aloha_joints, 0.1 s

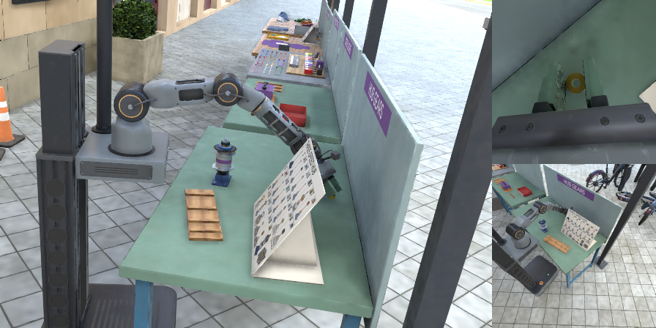R joints 1 70 58 -74 32 -79, 759 -111 914, 56 -53 -64, -68 -73 0, 24. Torso joints 578. Base. Camera 227 -1645 1617, 13 92 -37, 99 -9 11
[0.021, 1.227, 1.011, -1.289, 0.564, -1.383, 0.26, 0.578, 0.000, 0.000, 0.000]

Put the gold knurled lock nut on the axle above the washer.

[-0.025, 1.043, 1.291, -1.389, 0.613, -1.187, 0.00, 0.578, 0.000, 0.000, 0.000]
